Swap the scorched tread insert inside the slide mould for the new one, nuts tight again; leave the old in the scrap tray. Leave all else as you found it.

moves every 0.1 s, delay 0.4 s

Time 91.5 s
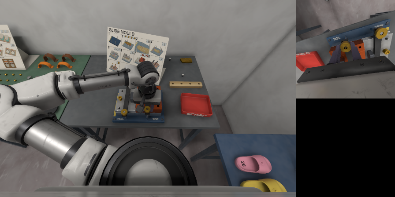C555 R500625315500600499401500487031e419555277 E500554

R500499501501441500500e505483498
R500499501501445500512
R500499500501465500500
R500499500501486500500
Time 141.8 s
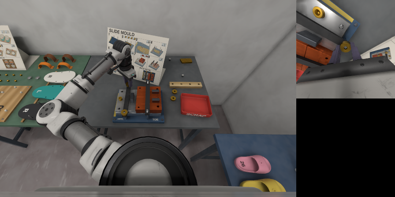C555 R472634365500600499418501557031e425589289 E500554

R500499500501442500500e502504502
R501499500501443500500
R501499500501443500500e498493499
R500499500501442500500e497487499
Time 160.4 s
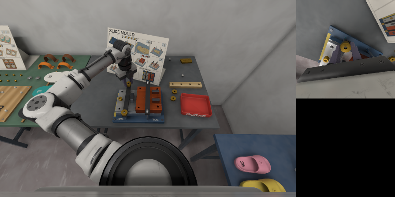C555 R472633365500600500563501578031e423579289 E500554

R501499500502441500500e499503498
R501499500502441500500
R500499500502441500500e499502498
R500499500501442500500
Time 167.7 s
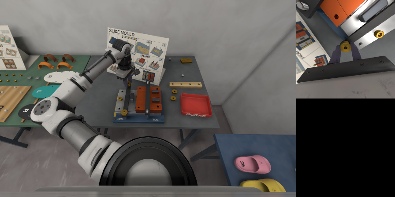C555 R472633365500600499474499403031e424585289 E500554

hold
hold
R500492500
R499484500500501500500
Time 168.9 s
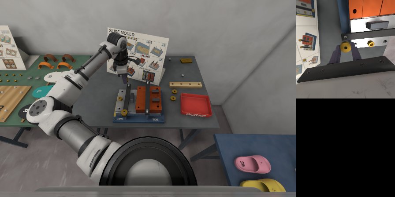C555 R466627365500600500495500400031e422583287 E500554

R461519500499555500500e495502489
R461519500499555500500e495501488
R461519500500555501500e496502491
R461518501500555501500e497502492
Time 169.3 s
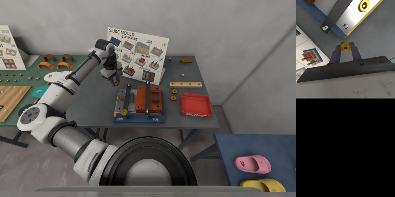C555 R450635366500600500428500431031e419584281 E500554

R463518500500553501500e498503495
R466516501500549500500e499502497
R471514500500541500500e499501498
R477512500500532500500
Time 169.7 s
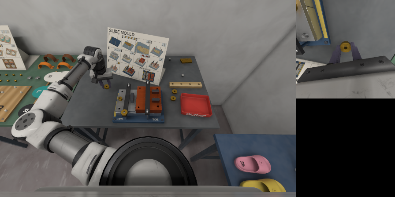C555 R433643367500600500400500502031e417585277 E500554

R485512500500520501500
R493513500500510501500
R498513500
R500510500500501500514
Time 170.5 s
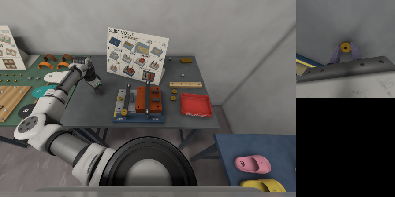C555 R419654367500600500424500565031e418589276 E500554

hold
hold
hold
R500489500500501500500
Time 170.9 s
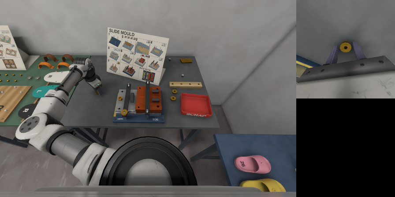C555 R419655367500600500424500565045e418589276 E500554

R502477499500503500500
R506464494500509500500e495481495
R512458488500519500500e493476490
R521462479500533500500e491478481
R530473472499546500500
R535482467499553500500
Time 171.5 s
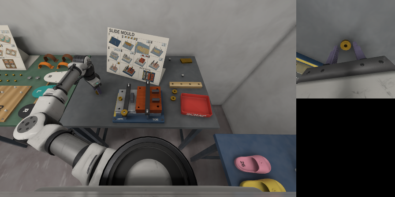C555 R420649367500600500426500568045e417585275 E500554

R537484466499556500500e493492475
R537485465499557500500e494491476
R537486464498558500500e496492481
R537487465498558500500e496494481
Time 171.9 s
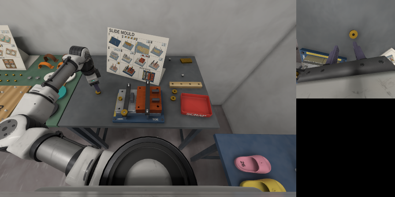C555 R429634357499600501470499595045e413578266 E500554

R537487465499557499500e497495483
R537486465499557499500
R537486465499557500500
R535487467499555500500e499499492
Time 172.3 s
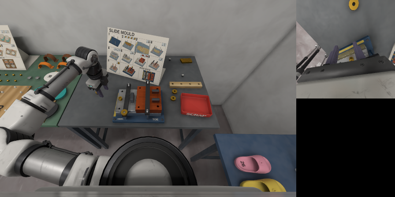C555 R442629344499600501540500592045e411575259 E500554

R533488470498551500500
R527490474499543500500
R522493479499534499500e499501498
R515500486499523499500e500501499
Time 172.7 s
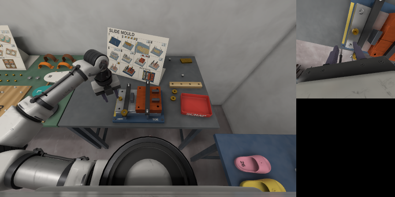C555 R459622328499600501597501524045e410574252 E500554

R509506492499514499500
R504510496
R501510499500502500500
R501508500
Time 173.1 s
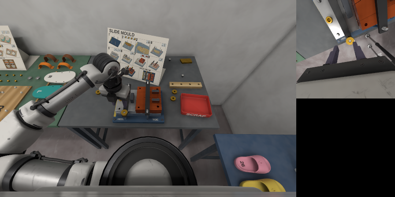C555 R469619318499600500594501467045e410574250 E500554

R501504501
R500502500
hold
hold
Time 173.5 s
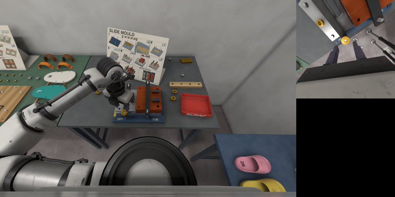C555 R471622316500600500591500459045e410576250 E500554

hold
R500508501
R500516501
R499522501
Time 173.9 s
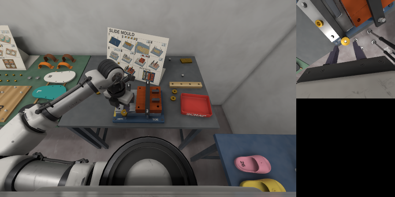C555 R471623316500600500591500459045e410577250 E500554

R499522500
R500518499
R500512500
hold
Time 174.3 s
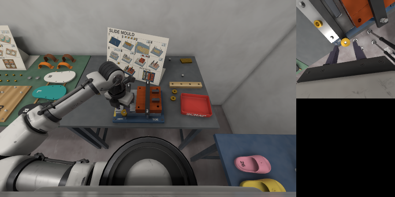C555 R471627316500600500591500459045e410580250 E500554

R500502500
hold
R500500500500500500460
R500499500500500500460
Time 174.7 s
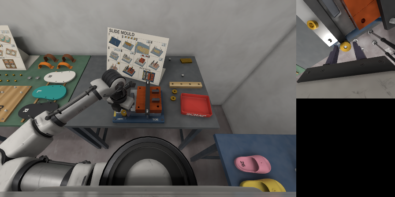C555 R471634316500600500591500459045e410583249 E500554

R500500500500500500460
R500500500500500500461
hold
hold
hold
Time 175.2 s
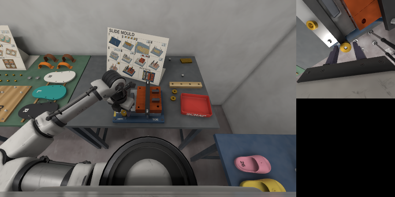C555 R471634316500600500591500459033e410583249 E500554

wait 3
R500500500500476500500e499498499
R500500500500452500500
R500500500500441500500
R500500500501441500500e501504501
R500500500501440500500
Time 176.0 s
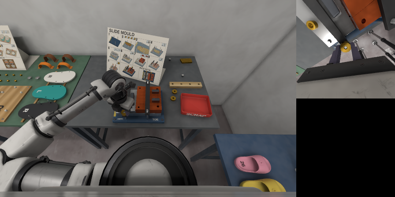C555 R471634316500600500595500470031e410583249 E500554

R499500500501440500500e500504498
R499500500501440500500
R499500500501440500500e500503498
R499500500501440500500
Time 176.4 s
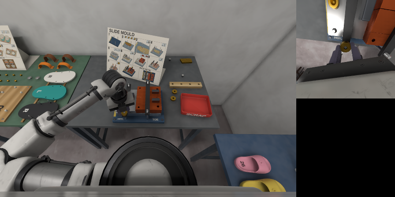C555 R471634316500600500591500542031e410584250 E500554

R499500500501440500500
R499500500502440500500e502505499
R499500500502440501500e500497499
R499500500501440501500e498484499
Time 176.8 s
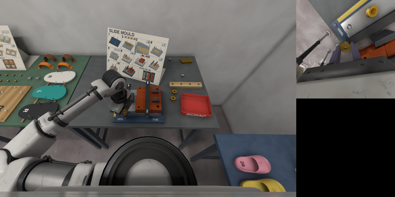C555 R471634316500600499517501599031e410586250 E500554

R499500500501440501500e498485499
R499500500501440501500
R499500500501440501500e499501498
R499499500501440501500
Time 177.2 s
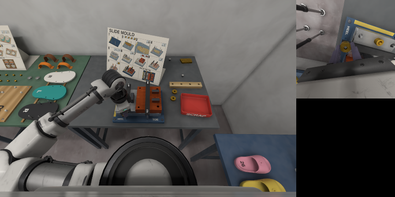C555 R471634316500600499436501577031e410585250 E500554

R499499500501440501500
R499499500501440501500e501502501
R500499500501440501500
R500499500501440501500e500502500
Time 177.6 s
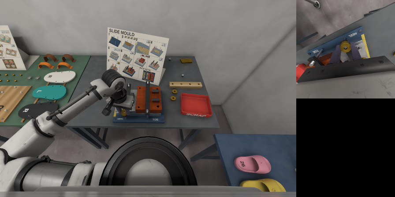C555 R471634316501600499400501502031e410584249 E500554

R500499500501440501500
R500499500501440500500e500502499
R500499500501440500500
R500499500501440500500
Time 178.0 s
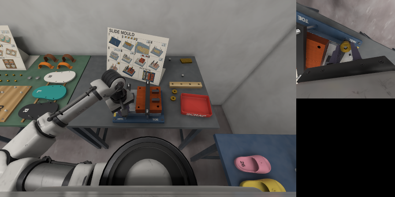C555 R471634316500600500433500425031e411586249 E500554

R500499500501444500512e501504500
R500499500501464500500
R500499500501486500500
hold
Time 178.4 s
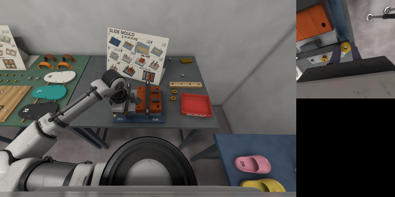C555 R471634316500600499513499401031e411588250 E500554

hold
hold
R500500500500504500500
R500500500500523500500
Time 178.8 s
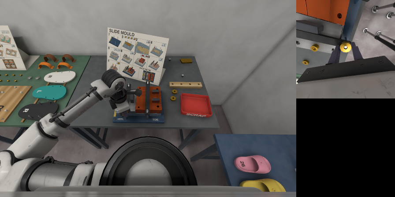C555 R471634316500600500544500410043e411589249 E500554

R500500500500545500500
R500501500499557501500e498494500
R500501500499559501500
R500500500499559500500
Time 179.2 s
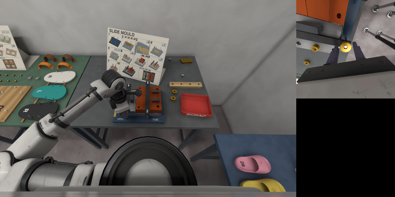C555 R471634316500600500532500405043e411588249 E500554

R500500500500559500500e499495498
R500500500500558500500
R500500500500558500500
R500500500499559500500
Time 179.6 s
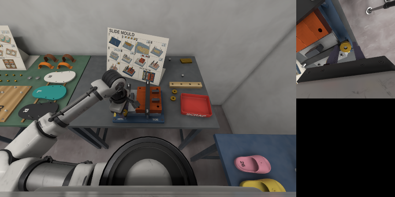C555 R471634316500600500461500408043e411587250 E500554

R500500500499559501500e498493500
R500500500500559501500
R500500500500559500500
R500500500499559500500
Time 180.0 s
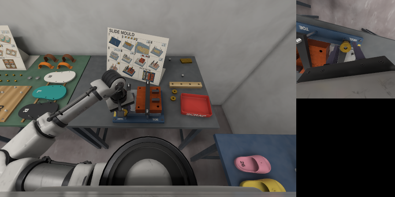C555 R471634316500600500403500478043e410585249 E500554

R500500500499559500500e500496501
R500500500500559500500
R500500500500559500500
R500500500500559500500e500495500
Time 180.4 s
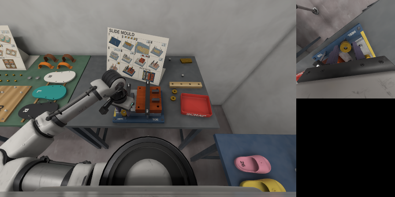C555 R471634316500600500419500558043e410583249 E500554

R500500500499559501500
R500500499499558501500
R500500500500558500500
R500500500500559500500e500496499
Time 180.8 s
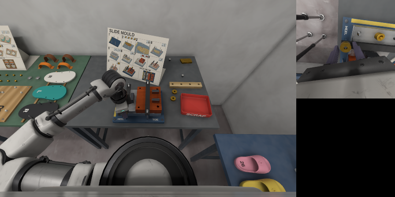C555 R471634316500600500490500599043e410582249 E500554

R500500500500559500500
R500500500499559500500
R500500500499559500500
R500500500500559500500e500497499
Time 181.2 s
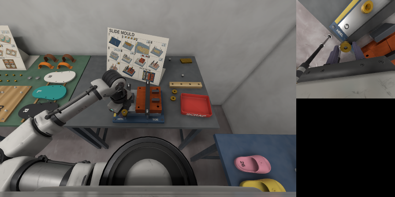C555 R471634316500600500567500574043e410581249 E500554

R500500500500555500460
R500500500500535500460
R500500500500514500460
hold
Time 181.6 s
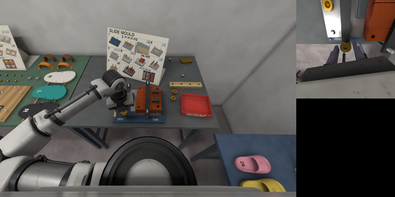C555 R471634316500600500600500498043e410580249 E500554

R500500500500500500466
hold
hold
hold
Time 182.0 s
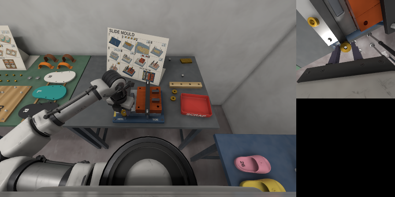C555 R471634316500600500594500467031e410579249 E500554

R500500500500476500500
R500500500500453500500e500500501
R500500500500442500500
R500500500500441500500e500501501
R500500500501441500500
R499500500501441500500e500500499
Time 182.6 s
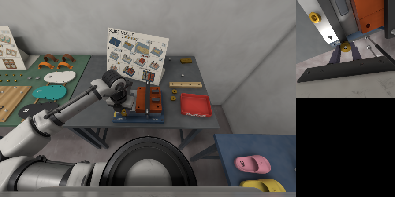C555 R471634316500600500600500499031e410580249 E500554

R499500500501441500500
R499500500501441500500
R500500500501441500500
R499500500501441500500e500502498
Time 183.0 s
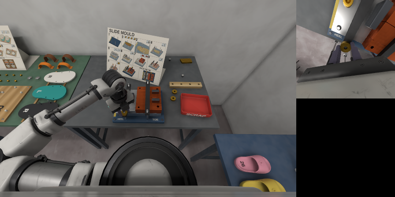C555 R471634316500600500575500566031e410580249 E500554

R499499500501441500500
R499499500501441501500
R499499500502441501500e500502498
R499499500502441501500
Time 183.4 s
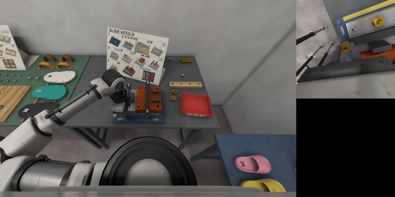C555 R471634316500600499489501599031e410582250 E500554

R499499500501441501500e499501498
R499499500501441501500
R499499500501441501500
R500499500501441501500e499501499
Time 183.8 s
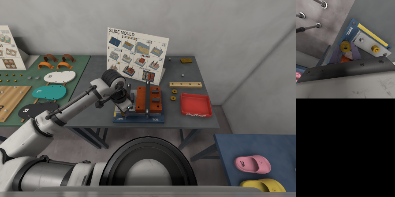C555 R471634316501600499419501558031e410583249 E500554

R500499500501441501500
R500499500501441501500
R499499500501441500500e501501500
R500499500501441500500
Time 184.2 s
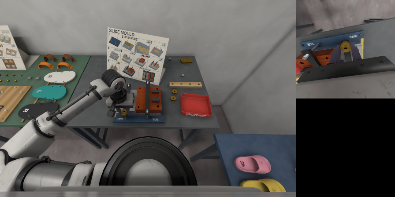C555 R471634316501600500403500477031e410585249 E500554

R500499500501441500500
R500499500501441500500
R500499500501441500500e500502499
R500499500501445500512
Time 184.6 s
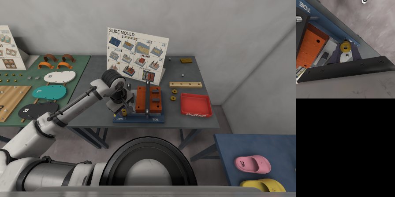C555 R471634316500600500452500412031e410585249 E500554

R500499500501465500500
R500499500501486500500
hold
R500500500500504500500
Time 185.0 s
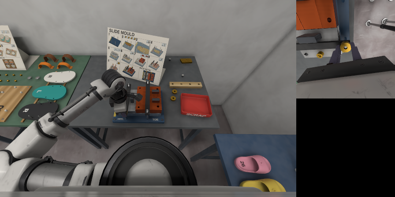C555 R471634316500600499533499405031e411587250 E500554

R500500500500524500500
R500500500500545501500
R500500500500557501500e499493500
R500500500499559500500
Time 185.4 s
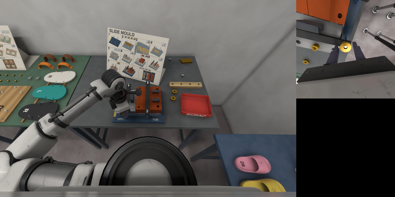C555 R471633316500600500542500409043e411588249 E500554

R500500500499559500500
R500501500499559500500e499495500
R500500500500559500500
R500500500500559500500
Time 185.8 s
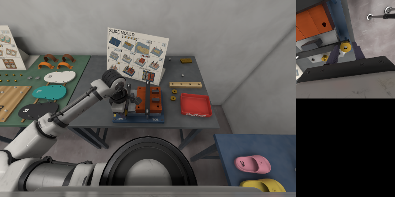C555 R471633316500600500471500404043e411586249 E500554

R500500500500559500500
R500500500499559501500e499495501
R500500500499558501500
R500500500500558500500
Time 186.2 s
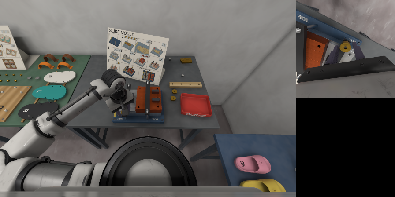C555 R471633316500600500409500458043e410585249 E500554

R500500500500559500500e499496498
R500500500500559500500
R500500500499559501500
R500500500499559500500e500497501
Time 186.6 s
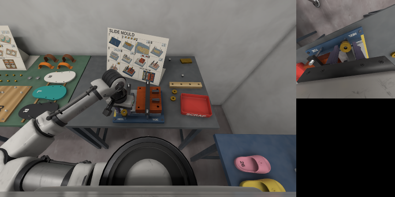C555 R471634316500600500408500540043e410584249 E500554

R500500500500559500500
R500500500500559500500
R500500500500559500500e500495500
R500500500499559500500
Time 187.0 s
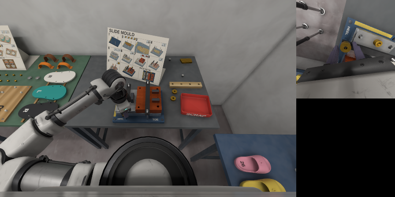C555 R471634316500600500469500595043e410582250 E500554

R499500500500558500500
R500500500500558500500e499497498
R500500500500559500500
R500500500500559501500
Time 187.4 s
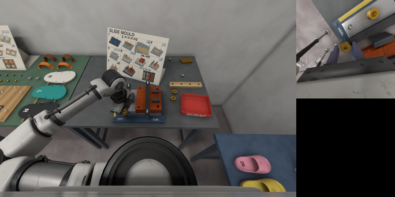C555 R471633316500600500551500586043e410580249 E500554

R500501500500559500500
R500501500499555500460e500496501
R500500500499535500460
R500499500500514500460
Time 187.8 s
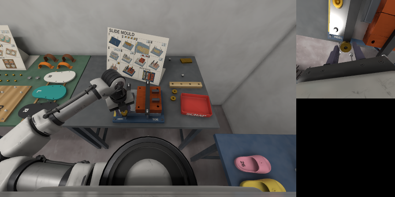C555 R471633316500600500598500519043e410580249 E500554

hold
R500500500500500500468
hold
hold
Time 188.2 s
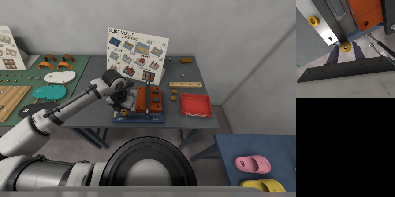C555 R471634316500600500595500467032e410579249 E500554

hold
R500500500500476500500
R500500500501453500500
R500500500501442500500e500502499
R500500500501442500500
R500500500501441500500
